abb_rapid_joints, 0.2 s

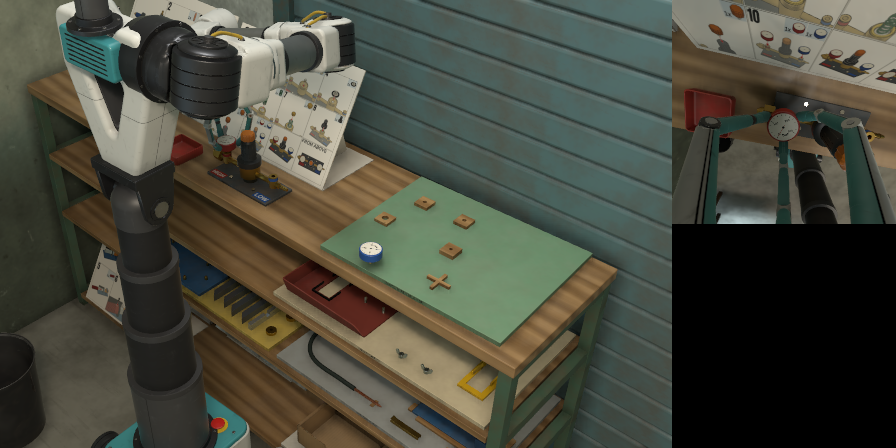R joints 78 -5 -104 93 77 -79 -149, 429 217 932, 0 0 -100, -34 -94 0, 44, tips 0 -29 199, 24 13 199, -25 13 199. Torso joints 498. Base. Camera -761 -1120 1971, 62 52 -59, 64 -77 1
MoveAbsJ [78.3,-4.6,-103.6,93.1,77.1,-78.6,-149.4], vmax, fine, tool0;
g_MoveTo 43.6;
Set_thumb [0.0,-29.1,198.9];
Set_index [24.1,13.3,199.2];
Set_middle [-24.6,13.2,199.3];
Set_torso [497.7];
Set_base [0.0,0.0,0.0];

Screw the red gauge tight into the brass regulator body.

MoveAbsJ [77.1,-7.8,-102.8,88.9,77.8,-83.5,-127.0], vmax, fine, tool0;
g_MoveTo 28.3;
Set_thumb [0.0,-16.1,195.9];
Set_index [8.1,4.3,194.2];
Set_middle [-8.6,3.2,194.3];
Set_base [-0.1,0.0,0.0];
